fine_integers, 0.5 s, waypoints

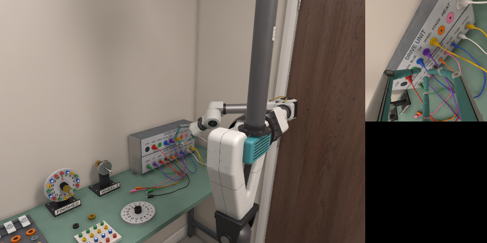R 583 -384 188, 78 5 -63, -63 -5 -78, 20, tips 0 -22 199, 12 6 200, -11 6 200. Base. Camera -272 614 716, 61 -74 -29, -77 -64 2
58288,-38383,18850,-17403,16224,-7810,1964,0,-2236,19949,1172,627,19963,-1136,633,19953,0,0,0

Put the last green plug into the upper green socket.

53728,-23054,17637,-21197,9399,-4297,1995,0,-2226,19895,1280,652,19950,-1148,586,19954,21,-6,0
